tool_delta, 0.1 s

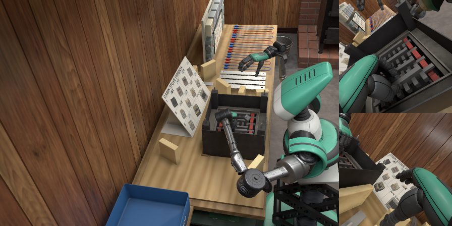R 331 1121 1672, -54 82 -20, -77 -57 -27, 96, tips 15 -12 123, 21 106 124, 4 106 125, -13 107 122, -28 104 102. L 192 1208 1304, 9 99 5, -28 7 -96, 6, tips 16 -37 124, 21 -59 126, 4 -58 124, -12 -57 122, -27 -56 109. Base. Camera 1360, -7 63 77, 99 11 0

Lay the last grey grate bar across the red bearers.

R500500500t500500500i500500500 L502499504499500506494t499472487i499519492m500508496r500502499l500499500 B500500500
